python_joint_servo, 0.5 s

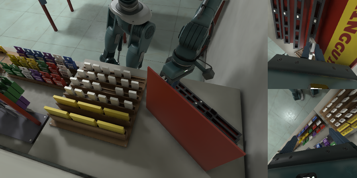R joints 114 9 -89 85 -67 97 -103, 416 26 374, 0 0 -100, 0 100 0, 110. L joints 49 121 -73 105 111 -54 -112, 257 599 196, 23 -1 -97, 97 -6 23, 18. Torso joints 445. Base. Camera 547 776 695, -33 -44 -84, -76 65 -4
right.servo_j([1.992, 0.164, -1.550, 1.481, -1.163, 1.691, -1.794])
right.gripper.move(0.110)
left.servo_j([0.851, 2.110, -1.268, 1.826, 1.938, -0.948, -1.961])
left.gripper.move(0.018)
torso.move(0.445)
base.move(0.000, 0.000, 0.000)

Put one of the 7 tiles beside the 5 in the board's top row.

right.servo_j([1.992, 0.165, -1.550, 1.483, -1.163, 1.691, -1.794])
left.servo_j([0.866, 2.189, -1.231, 1.905, 1.956, -0.987, -1.940])
left.gripper.move(0.028)
